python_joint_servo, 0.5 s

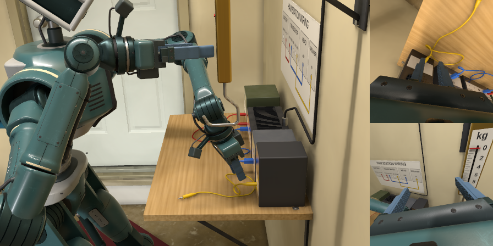R joints 28 69 24 135 -104 63 17, 417 -293 467, 93 37 -7, 37 -91 17, 110. L joints 98 -10 -111 71 -96 77 -75, 498 -95 81, 33 13 -93, -37 93 0, 30. Torso joints 415. Base. Camera 468 -1054 655, -10 91 -40, 99 8 -6
right.servo_j([0.489, 1.198, 0.417, 2.357, -1.823, 1.103, 0.293])
right.gripper.move(0.110)
left.servo_j([1.706, -0.183, -1.930, 1.241, -1.680, 1.337, -1.304])
left.gripper.move(0.030)
torso.move(0.415)
base.move(0.000, 0.000, 0.000)

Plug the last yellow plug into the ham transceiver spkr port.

left.servo_j([1.676, -0.307, -1.891, 1.064, -1.474, 1.647, -0.454])
